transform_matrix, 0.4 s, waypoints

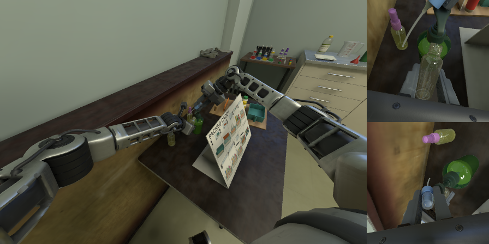R 582 -265 184, 27 59 -76, -31 -69 -65, 20. L 551 -216 90, 43 -62 -65, -86 -50 -9, 29. Base. Head -19 41. Camera 119 -27 528, 71 -25 -66, -33 -95 0
right matrix: 0.913 -0.309 0.267 0.582 -0.408 -0.695 0.592 -0.265 0.003 -0.650 -0.760 0.184; gripper: 0.020
left matrix: 0.274 -0.860 0.431 0.551 -0.601 -0.503 -0.621 -0.216 0.751 -0.088 -0.655 0.090; gripper: 0.029
base: 0.000 0.000 0.000
head: -0.332 0.721

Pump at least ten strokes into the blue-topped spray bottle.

right matrix: 0.913 -0.311 0.265 0.581 -0.408 -0.696 0.590 -0.266 0.001 -0.647 -0.762 0.164; gripper: 0.000
left matrix: 0.274 -0.860 0.431 0.551 -0.601 -0.502 -0.622 -0.216 0.751 -0.088 -0.654 0.091; gripper: 0.000
